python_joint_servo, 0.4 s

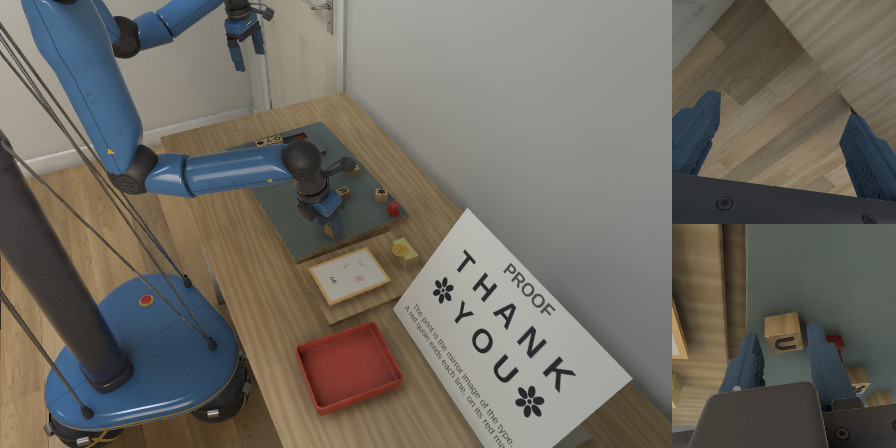R joints 44 -3 104 13 -88 134, 393 -443 51, 32 1 -95, -5 100 0, 37. L joints -7 29 82 2 -106 118, 612 142 159, 9 -4 -100, -93 -35 -7, 94. Torso joints 740. Camera -132 -1029 817, 49 52 -70, 73 -68 0
right.servo_j([0.761, -0.060, 1.820, 0.230, -1.533, 2.346])
right.gripper.move(0.037)
left.servo_j([-0.124, 0.499, 1.436, 0.031, -1.842, 2.065])
left.gripper.move(0.094)
torso.move(0.740)

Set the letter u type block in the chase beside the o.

right.servo_j([0.764, -0.060, 1.792, 0.235, -1.504, 2.337])
left.servo_j([-0.124, 0.500, 1.435, 0.031, -1.841, 2.066])
